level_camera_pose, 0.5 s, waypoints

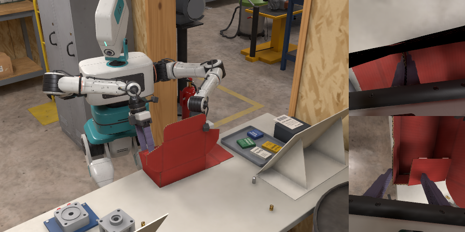R -121 909 1345, 20 93 -31, 43 -37 -82, 77. L 88 976 1362, 4 100 -9, -89 0 -46, 2. Base. Camera 1812, -1 49 87, 100 2 0
R470727586520593469543463418077 L522744591504600491411500454002 B500500500

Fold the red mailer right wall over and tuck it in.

R471728586519593470544465417084 L522745590504600492411499454000 B500500501
